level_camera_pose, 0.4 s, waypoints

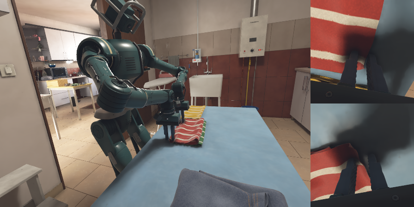R 45 358 688, 3 100 -1, -92 3 40, 20. L 133 358 900, 6 100 -1, -91 6 40, 16. Base. Camera 1172, -2 25 97, 100 8 0
R511590422503600499408503540020 L533590475506600499409506540016 B500500500

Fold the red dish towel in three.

R513590421503600499408503540000 L534590474505600499409505540000
